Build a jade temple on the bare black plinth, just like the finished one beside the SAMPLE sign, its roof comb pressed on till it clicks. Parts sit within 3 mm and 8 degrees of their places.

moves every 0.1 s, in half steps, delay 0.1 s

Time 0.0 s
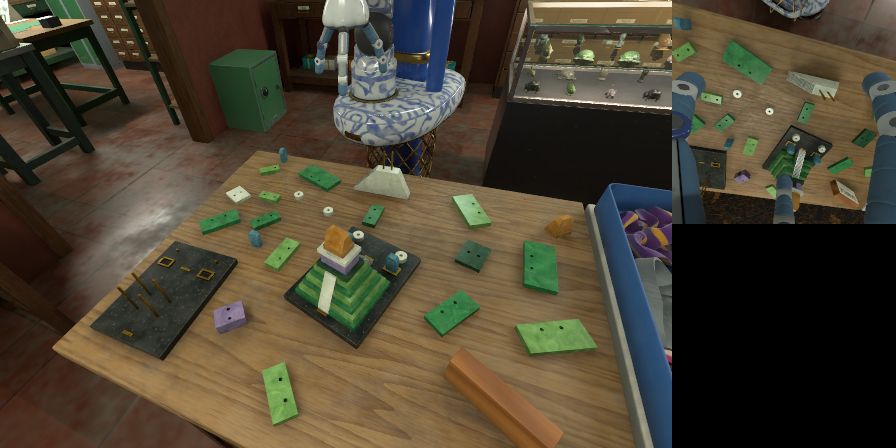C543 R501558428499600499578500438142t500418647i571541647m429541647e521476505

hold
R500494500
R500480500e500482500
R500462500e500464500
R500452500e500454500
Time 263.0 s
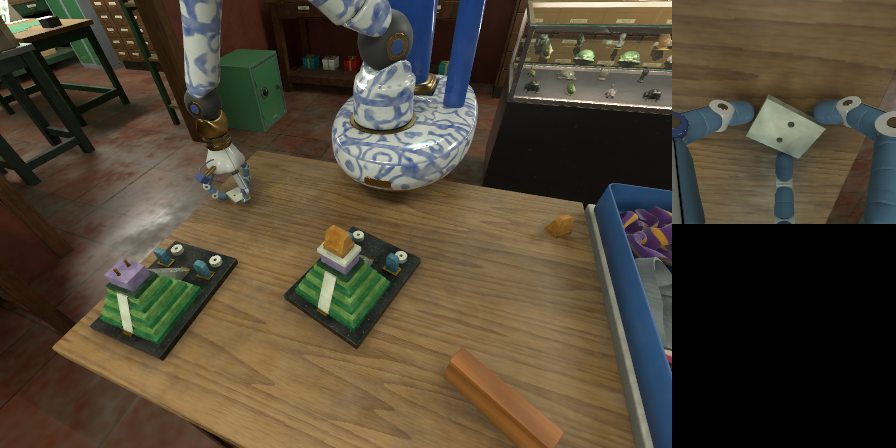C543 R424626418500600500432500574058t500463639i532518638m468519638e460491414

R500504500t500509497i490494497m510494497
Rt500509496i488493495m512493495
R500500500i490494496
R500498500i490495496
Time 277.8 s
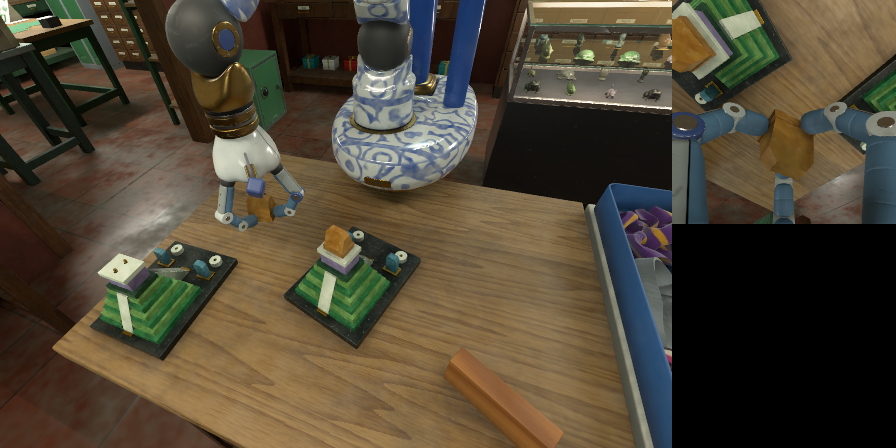C543 R462581343501600500401501517034t500477631i522512632m477513633e503473396

R368506474499514502500
R368510474499512502500t500502499i487498493m514496493
R366514473498512504500
R372520476498512504500
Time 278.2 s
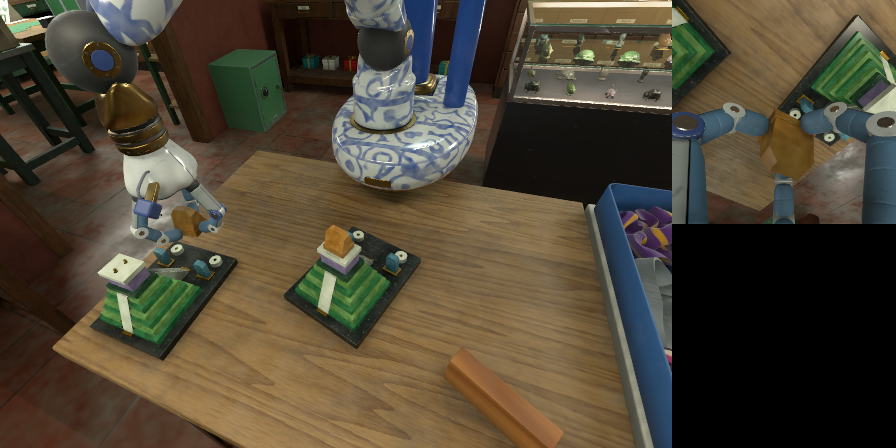C543 R435582338501600501404501526034t500477631i522512632m477513633e488484387

R381528476499512502500i486498492m514496492
R395534478497510501500
R427538485496508503500i486498493
R457536492i487498493m514497492
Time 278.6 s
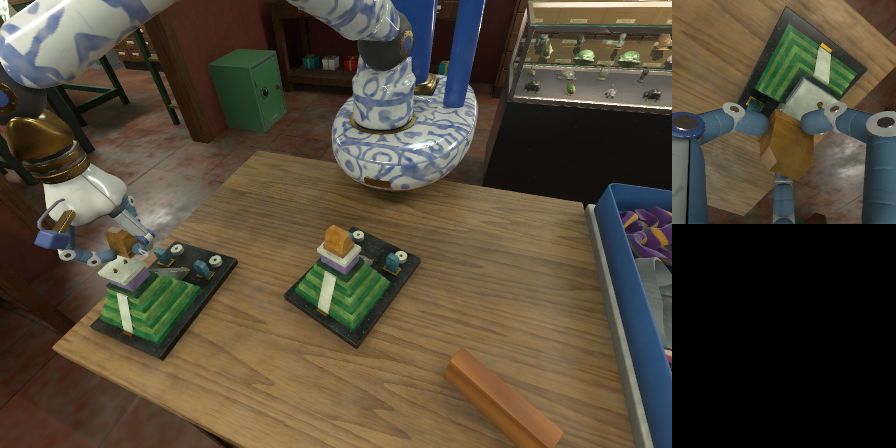C543 R410587333501600500406501534034t500477631i522512632m477513633e471504381

R482522496499502502500
Rt500502500
Ri486498493
hold
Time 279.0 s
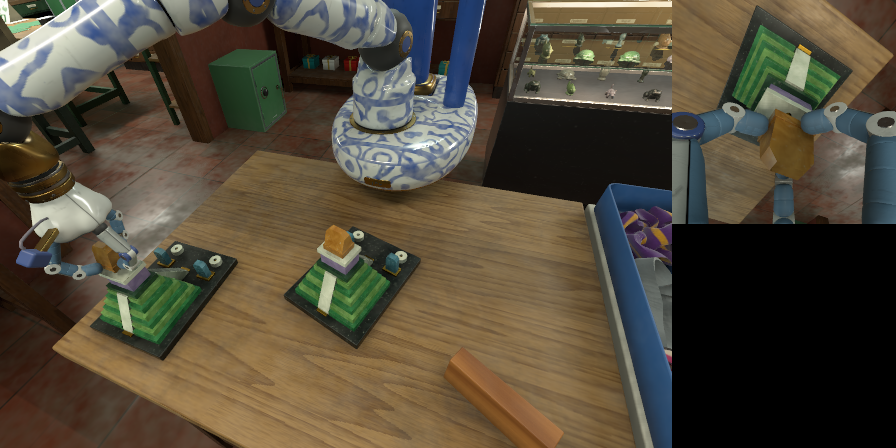C543 R404592332501600500407501536034t500476631i522512632m477513633e467512380

R503498499499500502500t500502499
R504494500500498504500
R506488501504498506500
R506490501
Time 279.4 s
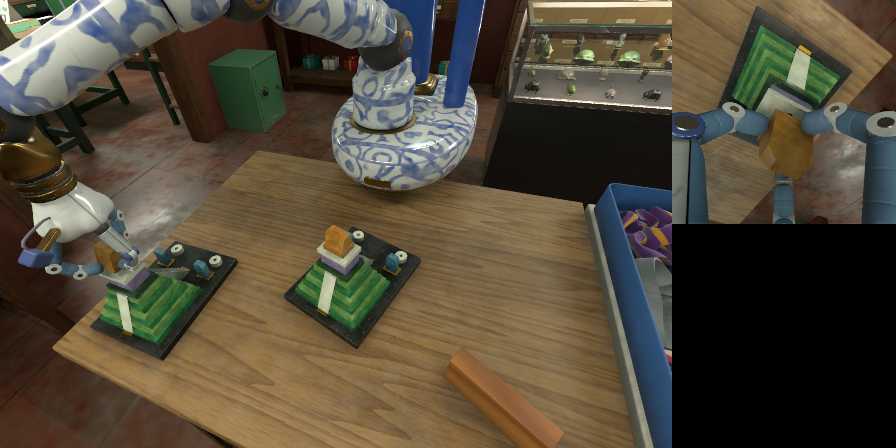C543 R404592332499600500407500536034t500476632i522512632m477513633e468510380

hold
hold
R500498500m515497492
Rt500501499
R500500500499498497500
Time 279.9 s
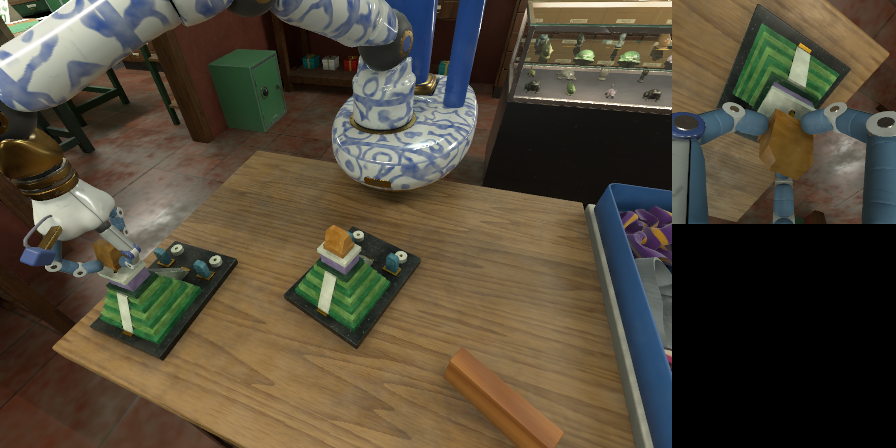C543 R405591332498600501406497535034t500476632i522512632m477513633e469509379

R500502500i487498493
R500506500
R500508500501500498500
R500510500i486498493
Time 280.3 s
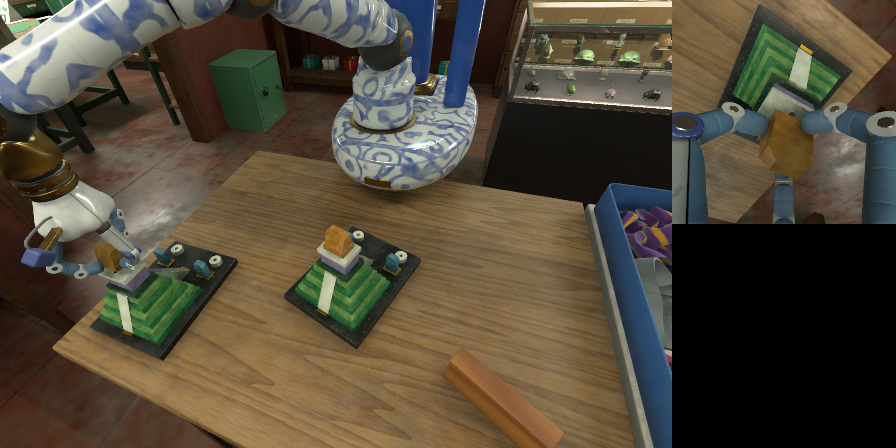C543 R405592332499600501406499535034t500476632i522512632m477513633e469510379

R499510502m515498492
R500508500
R500508500i487498493
R500510500
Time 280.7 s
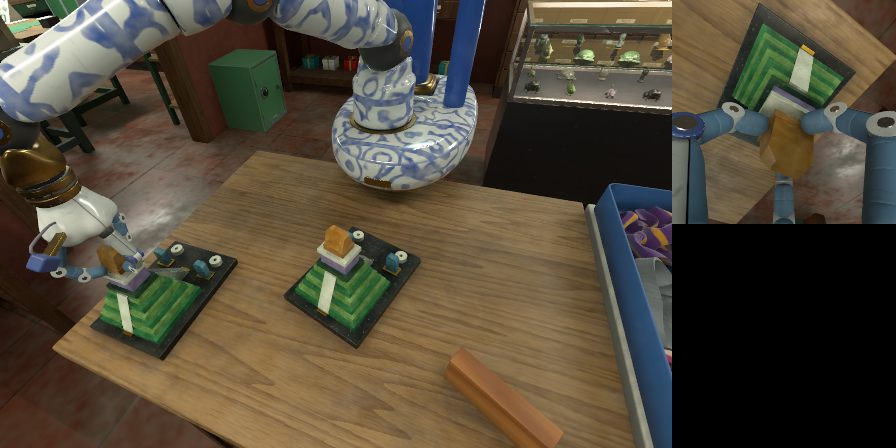C543 R405594332500600501406499535034t500476632i522512632m477513633e468511379

R499510502
Rt500501500
R500500500
hold
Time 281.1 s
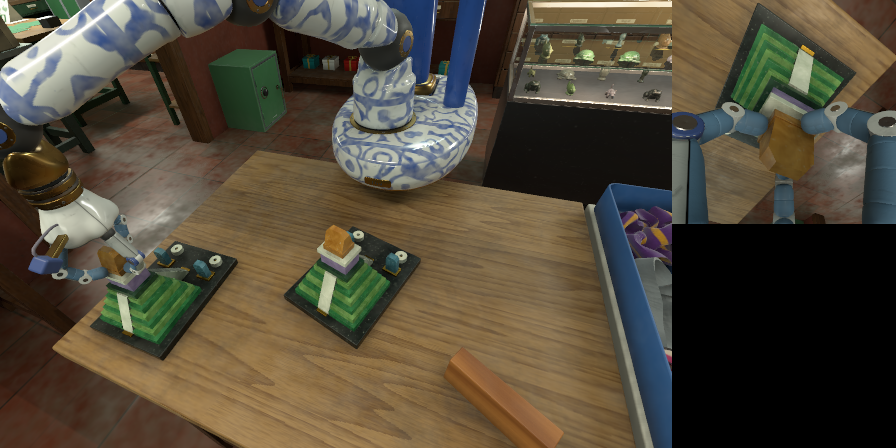C543 R405594332499600501406499535034t500476632i522512632m477513632e468511379

hold
Ri486499494
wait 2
Ri490497495m511497494
Ri496499498m505499498
Rt500499500i500501500m499500500
Ri501501500m499501500
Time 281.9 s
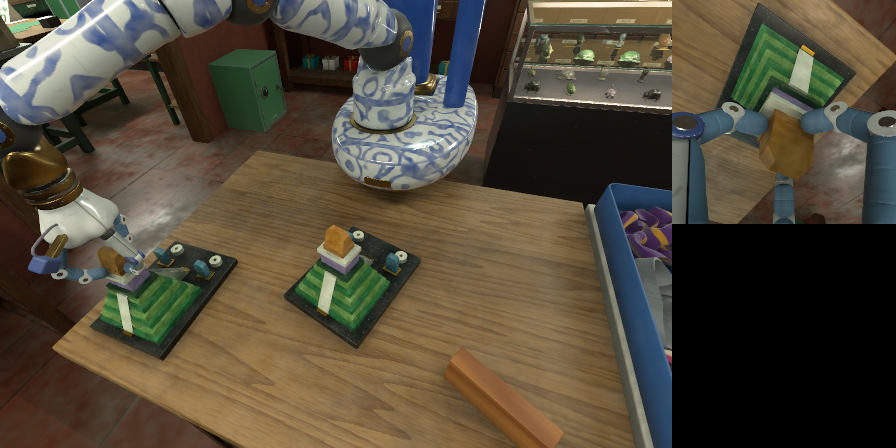C543 R405594332499600501406499535035t500476632i522512632m477513632e468511379

Rt500498500i502501500m498501500
Rt500497500i502501500m498501500
Rt500495500i504502500m496502501
Ri503502500m497502500
Rt500497500
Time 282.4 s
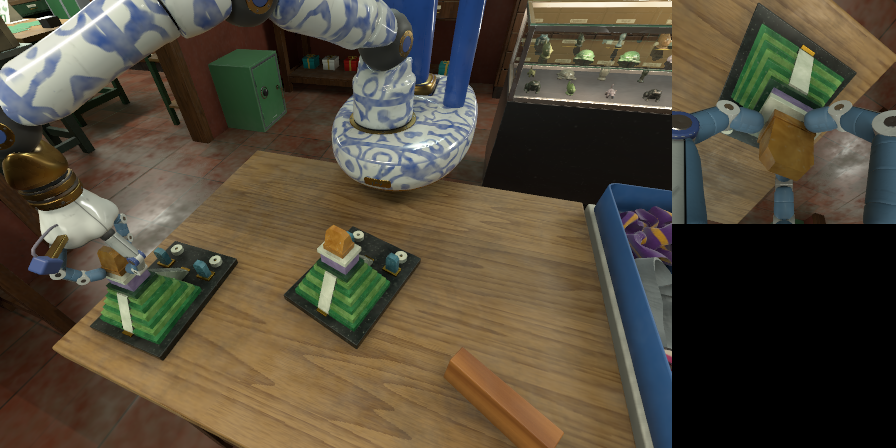C543 R405595332500600501406499535043t500471632i526514632m474515633e468512379

Rt500498501i501502501
R500496500
R499478502
R497456501498500499500t500501500i498499500m502499500
R497444501t500504500i496497500m504498500
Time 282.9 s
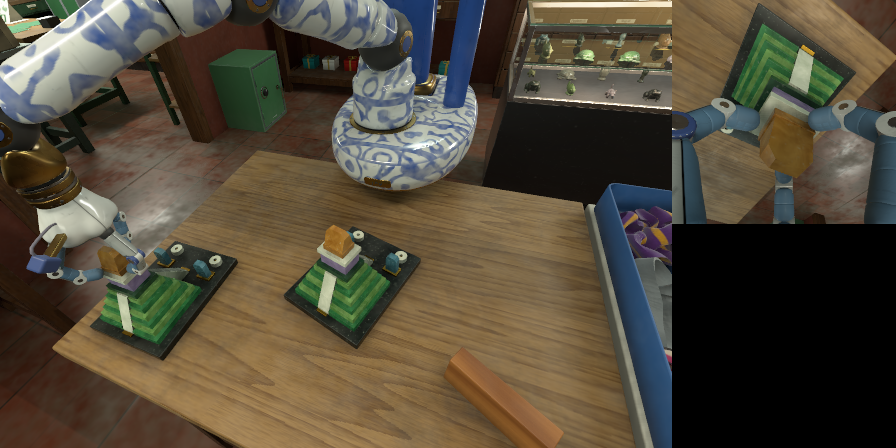C543 R405593332500600501406499535047t500469633i527516633m473516632e468511379

R497448501498500499500i496497500
R499468502t500504500i496497500m504498500
Rt500506500i496498500m504498500
Ri495498500m504497500
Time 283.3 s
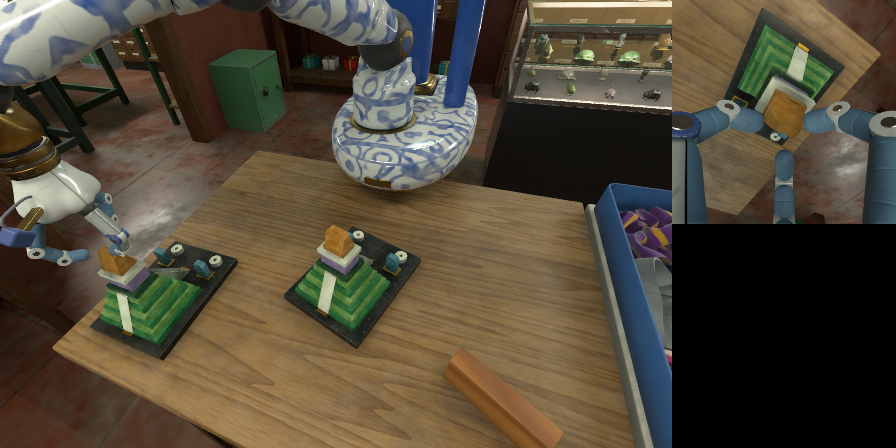C543 R405583332500600500406500535038t500473633i523513633m476514632e468508381

Ri495498500m504497500
Rt500503500i496498500m504497500
Rt500503500i496497500m504498500
Rt500503500i496497500m504498500
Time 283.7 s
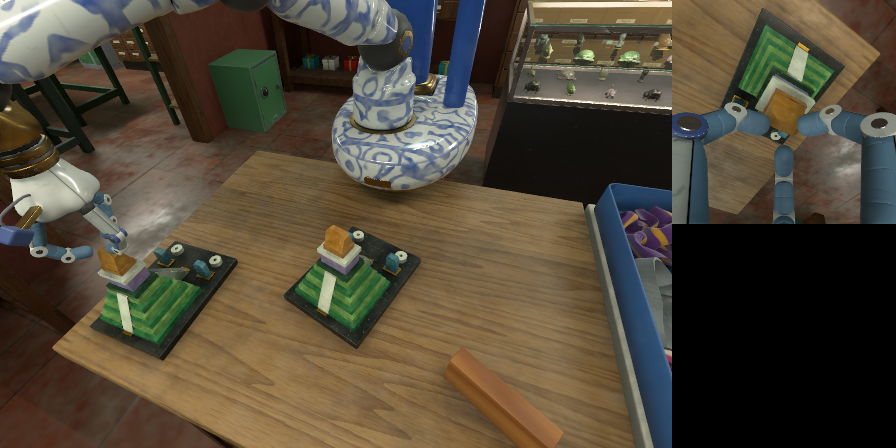C543 R404583332500600500406500535027t500478633i518511633m481511632e468508381

Rt500504500i496497500m504498500
Rt500504500i495498500m504498500
Rt500504500i495498500m504498500
R500500500t500504500i495498500m504498500
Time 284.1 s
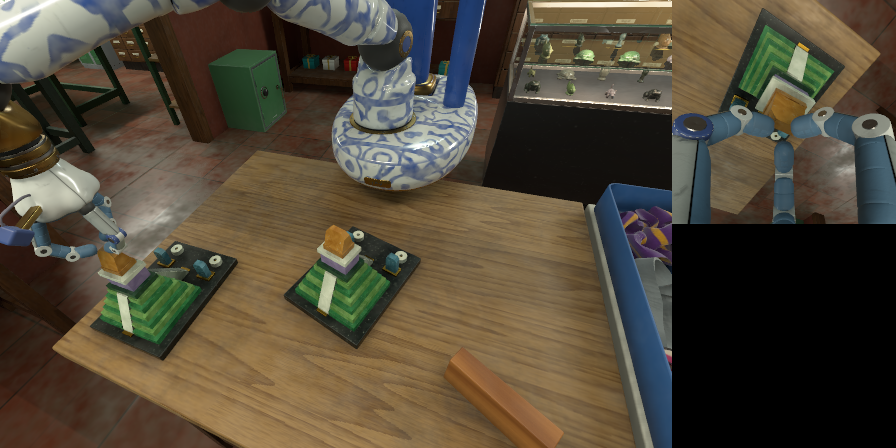C543 R404583332500600500406500535017t500483633i513507633m486508632e468508381

R500504500t500505500i497498500m504498501
R500508500t500505499m504497500
R500510500t500501499i498498499m502499499
R498508499t500505497i493495495m507496495
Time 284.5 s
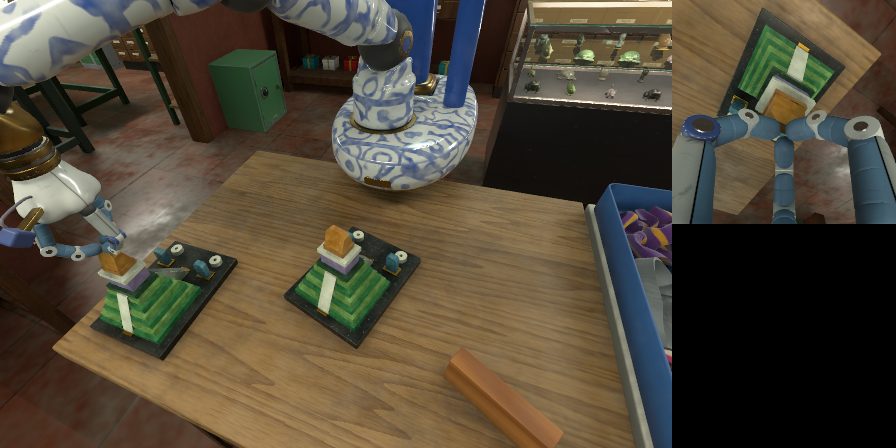C543 R404584332500600500406500535007t500488633i509505633m490506633e468508381

R500510500t500507495i489494492m510494492
R500512500t500508495i489494491m511494492
R500514500i490495493m509495493
R500518500t500506497i491495494
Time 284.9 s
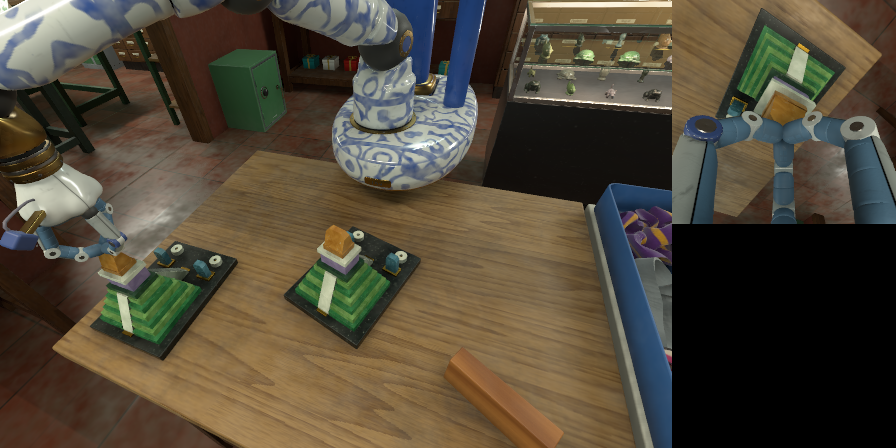C543 R404585332500600500406500535001t500491631i506503631m493504631e468508381

R500520500t500498503i502503503m499502503
R500524500t500499502i498501501m501500501
R500526500t500502500i495499498m505498498
R498502499t500504498i492497495m508496495
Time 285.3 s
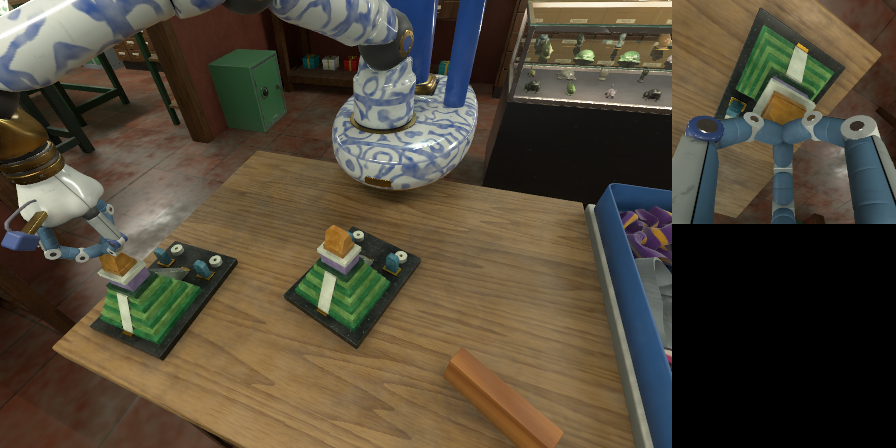C543 R404585332499600499406500535000t500492630i506502630m493503630e468509381

hold
R500502500500500500500
R502502501
Rt500504498m508496495
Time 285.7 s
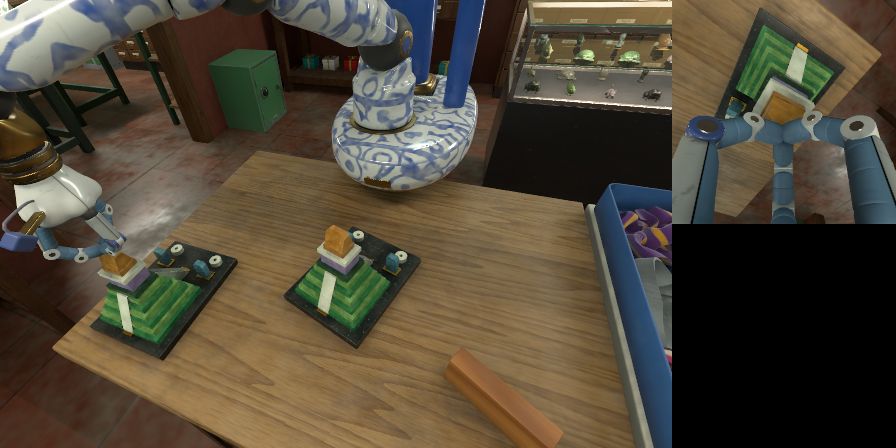C543 R404585332500600500406500535000t500492630i506503630m493503630e468509381

hold
R502492501t500498503i502502502m498501502
R502472501
R511452510t500492503i508505502m493504502
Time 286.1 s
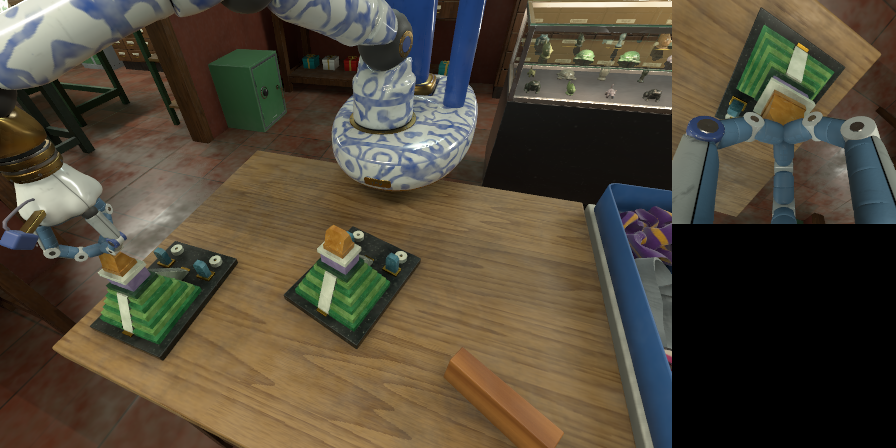C543 R404584332500600500406500534000t500492631i507504632m493504631e468508381

R524440523t500487501i511507501m489507501
R541440535501500498500t500484500i515508500m486509500
R551446542t500483502i516509501m484509501
R549458541t500485505i516509507m484509507
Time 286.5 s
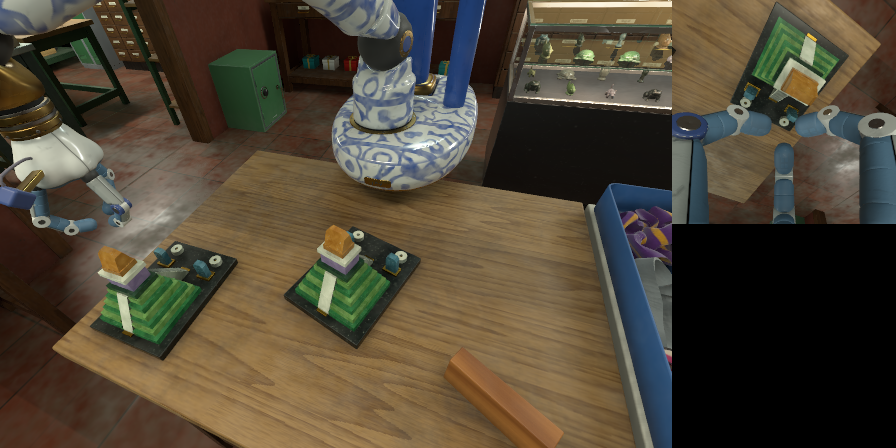C543 R410572338500600500406500535029t500477633i519511632m481511632e474497384

R539468534t500483513i515509513m485509513
R525482521t500483511i514508511m487508511
Ri510506507m489506507
R501498503t500494502
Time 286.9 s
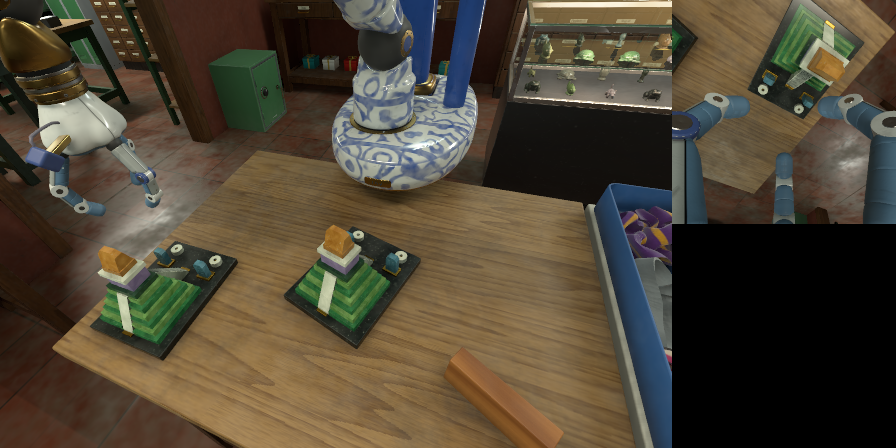C543 R417567344500600500406500534072t500455646i538522645m462522645e481486390

R499500502m497502501
hold
hold
hold
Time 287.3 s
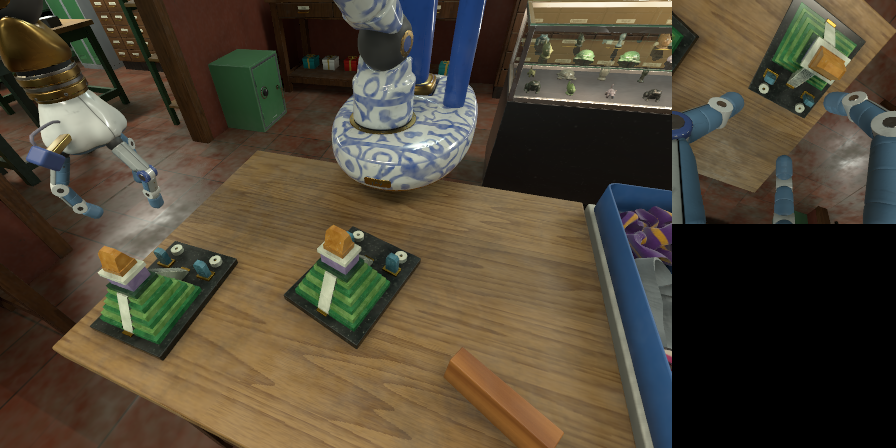C543 R417567344500600500406500534081t500452647i542524647m458524646e482486390

hold
hold
hold
hold
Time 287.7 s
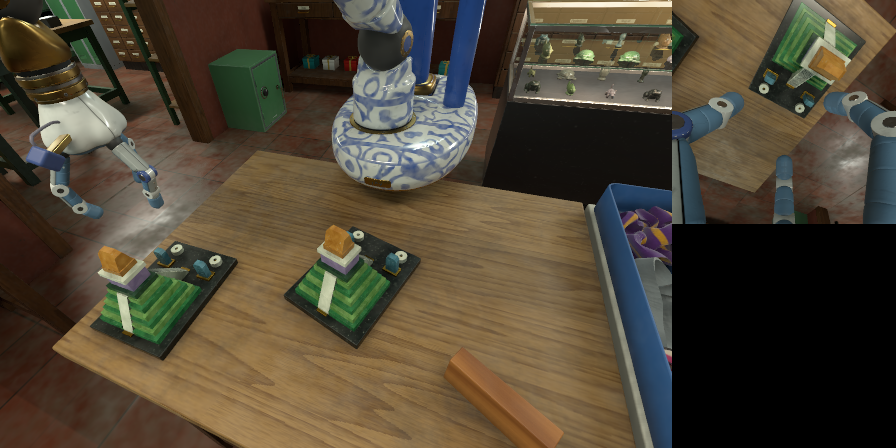C543 R417567344500600500406500534081t500452647i542524647m458524646e481486390

hold
hold
hold
hold
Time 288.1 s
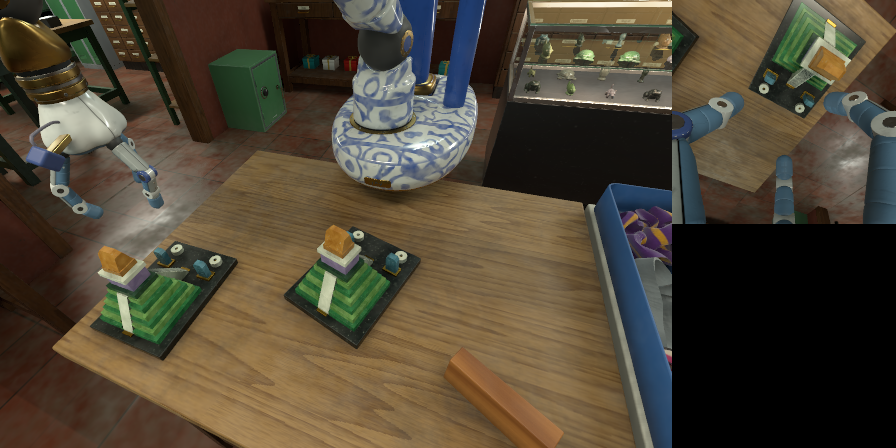C543 R417567344500600500406500534081t500452647i542524647m458524646e481486390

done
